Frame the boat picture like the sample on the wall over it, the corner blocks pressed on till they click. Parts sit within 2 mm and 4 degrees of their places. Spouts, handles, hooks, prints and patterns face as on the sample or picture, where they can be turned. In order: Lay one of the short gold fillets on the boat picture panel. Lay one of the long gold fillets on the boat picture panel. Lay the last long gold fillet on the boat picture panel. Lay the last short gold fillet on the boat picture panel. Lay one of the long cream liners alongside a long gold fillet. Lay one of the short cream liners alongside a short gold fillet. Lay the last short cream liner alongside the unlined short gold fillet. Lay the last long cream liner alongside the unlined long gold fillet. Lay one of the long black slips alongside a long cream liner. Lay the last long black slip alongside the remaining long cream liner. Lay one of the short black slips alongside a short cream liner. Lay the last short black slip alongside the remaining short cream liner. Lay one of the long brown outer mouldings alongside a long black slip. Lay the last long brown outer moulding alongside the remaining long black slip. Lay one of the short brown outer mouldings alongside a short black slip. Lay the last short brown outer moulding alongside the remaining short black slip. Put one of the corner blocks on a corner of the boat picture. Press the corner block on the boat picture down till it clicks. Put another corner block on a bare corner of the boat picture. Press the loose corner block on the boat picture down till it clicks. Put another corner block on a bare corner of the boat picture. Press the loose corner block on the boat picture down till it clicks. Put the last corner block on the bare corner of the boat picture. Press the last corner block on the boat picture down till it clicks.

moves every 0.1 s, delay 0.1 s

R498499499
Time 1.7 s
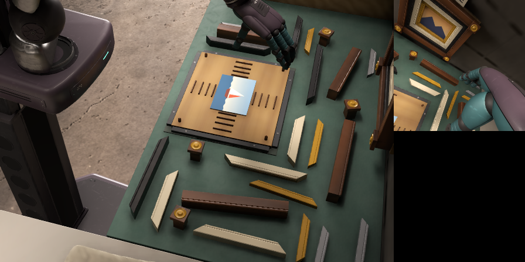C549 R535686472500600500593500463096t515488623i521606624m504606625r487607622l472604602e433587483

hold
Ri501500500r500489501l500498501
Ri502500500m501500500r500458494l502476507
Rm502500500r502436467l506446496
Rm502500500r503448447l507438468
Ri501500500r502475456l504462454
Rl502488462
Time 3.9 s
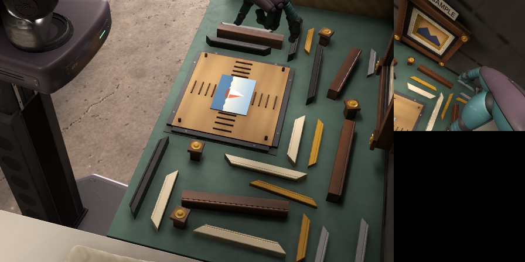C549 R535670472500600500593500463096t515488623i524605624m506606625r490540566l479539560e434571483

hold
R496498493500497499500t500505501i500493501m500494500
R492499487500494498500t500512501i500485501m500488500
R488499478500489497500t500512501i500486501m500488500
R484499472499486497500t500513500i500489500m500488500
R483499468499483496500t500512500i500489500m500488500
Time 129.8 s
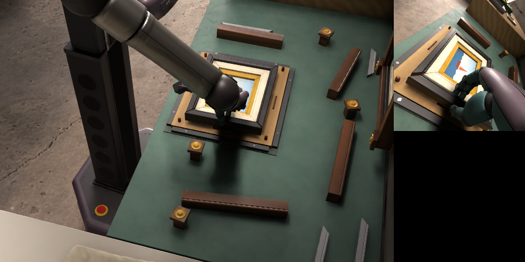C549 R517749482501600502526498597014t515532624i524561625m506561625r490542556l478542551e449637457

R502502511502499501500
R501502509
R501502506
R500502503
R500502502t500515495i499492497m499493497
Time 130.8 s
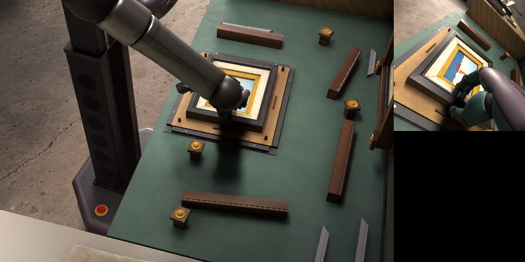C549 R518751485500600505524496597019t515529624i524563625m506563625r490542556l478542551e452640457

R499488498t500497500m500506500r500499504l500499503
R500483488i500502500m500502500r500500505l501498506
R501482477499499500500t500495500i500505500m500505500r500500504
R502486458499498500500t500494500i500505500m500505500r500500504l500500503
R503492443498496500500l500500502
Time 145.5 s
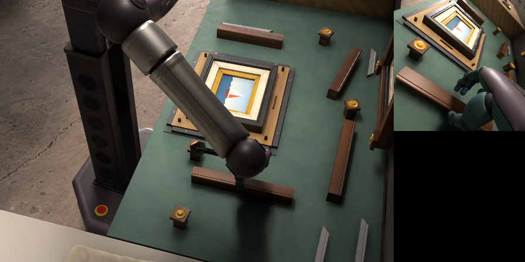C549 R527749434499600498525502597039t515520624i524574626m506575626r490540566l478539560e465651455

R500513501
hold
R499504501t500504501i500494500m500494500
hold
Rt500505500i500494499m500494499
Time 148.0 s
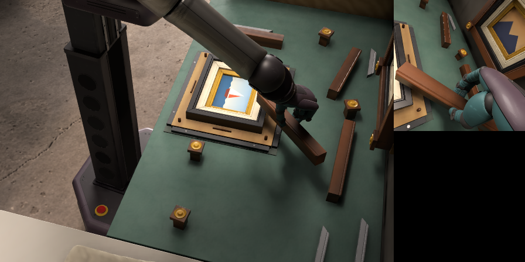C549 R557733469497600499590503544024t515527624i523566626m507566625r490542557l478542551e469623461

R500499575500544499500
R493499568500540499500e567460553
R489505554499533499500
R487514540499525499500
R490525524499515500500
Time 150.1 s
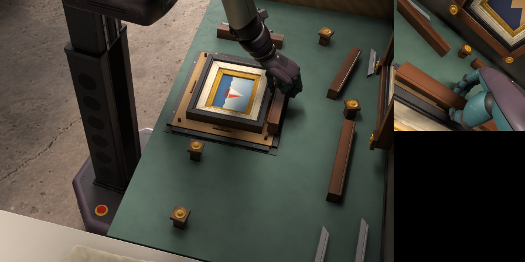C549 R555747504499600501597502474024t515527624i523566626m507566625r490542556l478542551e505615477

R491503501
R493502501501500499500
R495502500
R497502500
R498503500t501516496i500491498m499491497r500501500
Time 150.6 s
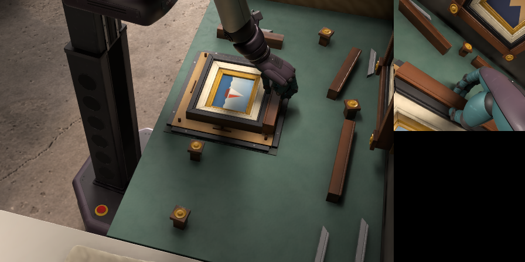C549 R553748504500600503597501474024t515527624i523566626m507566625r490542556l478542551e503617475

Rt500506499i500497499m500497499
Rt500499500i500501500m500501500r500499500
R499501500t500497500i499503500m500503500r500499500
Rt500495500i499505500m500505500
R499495500t500493500i500506500m500506500r500499504l500499504
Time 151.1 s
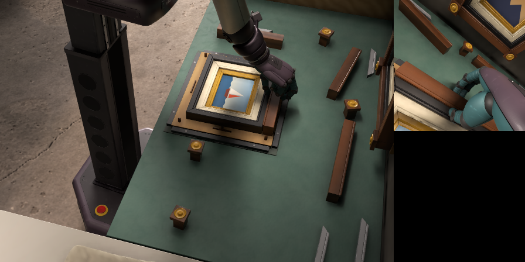C549 R553749504500600503597501474028t515525624i524568626m507569626r490542556l478542551e503618474

R500488498t500493500m500504500l500499503
R506480491499500499500t500496500i500502500r500499507l501498506
R512477481i500501500m500501500l500500503
R523482467499501498500r500500504l500500503e488485504
R532489453499502498500t500501500r500500502l500500502e490495498
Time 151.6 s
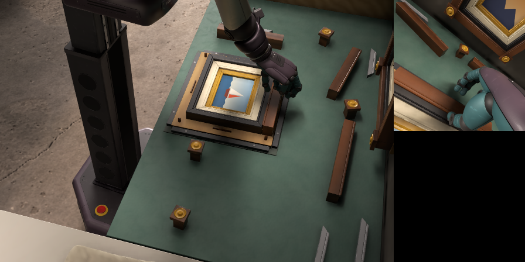C549 R555743500501600502597500474040t515519624i523574626m507574626r490540563l478540556e500611477

R541495441498503497500r500500502e495505494
R546498433498503497500e499511492
R549499429497503497500l500500501
R549499428497503497500
R546500432497503496500
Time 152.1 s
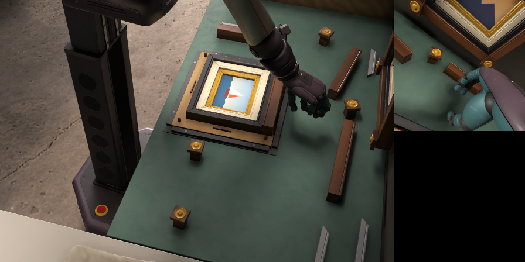C549 R570742479504600500596496471040t515519624i523574626m507574626r490540566l478540558e499614475

R542502439l501499501
R533508451498502497500
R524513464
R514517479
R507516490
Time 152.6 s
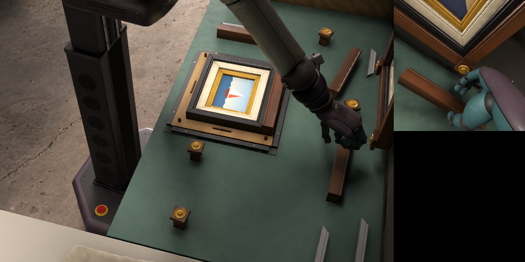C549 R587744456507600498595492468040t515519624i523575626m507574626r490540566l479539560e504624472

R502511496
hold
hold
hold
R500499501
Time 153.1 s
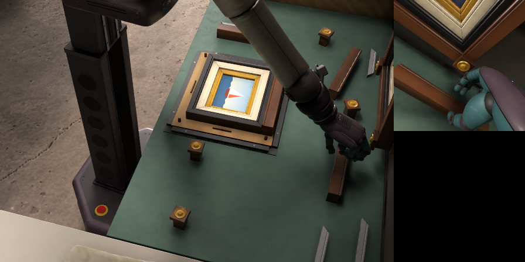C549 R589748453508600497594492468040t515519624i523575626m507574626r490540566l479539560e505629470

hold
R500503502
R500508502500501499500
R500513502
R500514502
R500512501
hold
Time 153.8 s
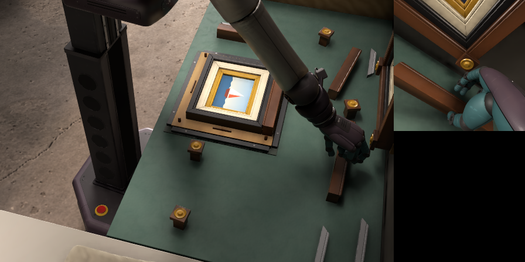C549 R589752453509600497594491468040t515519624i523575626m507574626r490540566l479539560e505633469

R499503501t500505500i500494500m500494500
hold
Ri500493499
Rt500504500i500493499m500494499
Ri500494500m500494500
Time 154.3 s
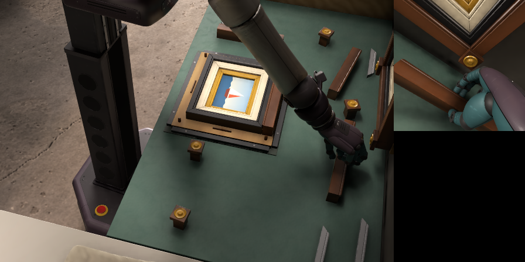C549 R589754453509600497594491467030t515524624i523569626m507569626r490540566l479539560e505634469

Rt500499500i500501500
Rt500505499i500499499m499499499
Rt501514497i499495498m499496497r500500498l500500498
Rt502522494i499490497m499492496r500500497
Rt502521494m500490496l501500497
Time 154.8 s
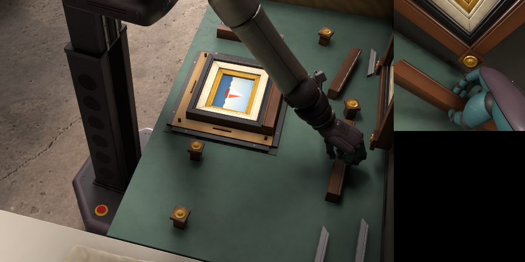C549 R589754453509600497594491467026t515526624i524566625m506567625r490540565l479539559e505634469

R498494502i499489497m500489496r500500497l501501497
R496486504r500500497
R489473511500499500500l500500498
R479462520t501520494r500500497l500500498
R467456532
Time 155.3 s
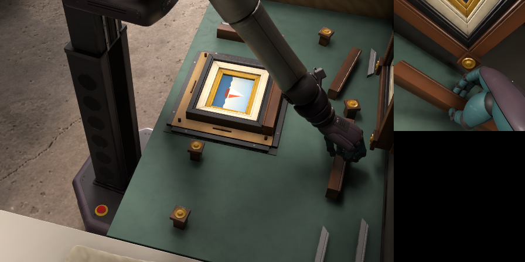C549 R588751454509600497594491468025t515526624i524566625m507566625r490540561l479540555e504631469

R454459544500498500500r500501497l500501498
R445469553e465459506
R439482559500498500500e466471502
R437492562501498500500t502521494m499490497r499501498l500501498
R436498562501497500500
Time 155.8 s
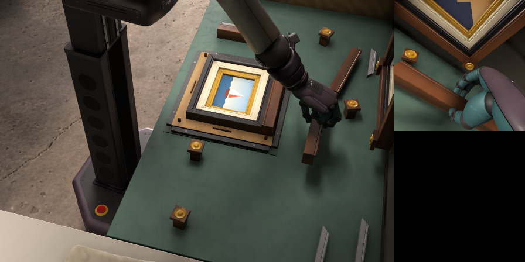C549 R568736473509600497595490470025t515526624i524566625m507566625r490541558l479540552e490611472

R436499562
R436499562500497500500r500502499
R440499559
R446499552500498500500e492508493
R457499542e494510492
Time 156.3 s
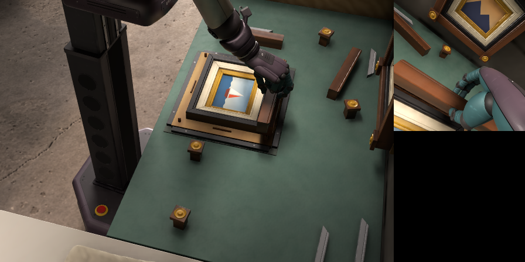C549 R543736497509600497596490473025t515526624i524566625m506566625r490543556l478541551e484610470

R469499530e496510493
R480499519
hold
R495500505
hold
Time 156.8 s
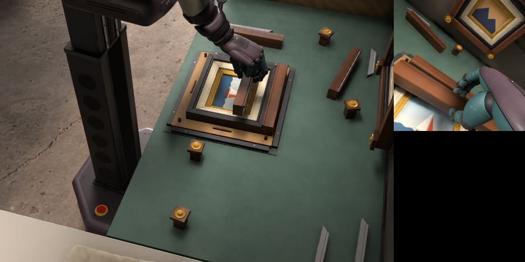C549 R533736507509600497596490474025t515526624i524566625m506566625r490543556l478541551e483613468

hold
hold
B499500500
B492499500
B478497500
R497498501500499500500 B461496500
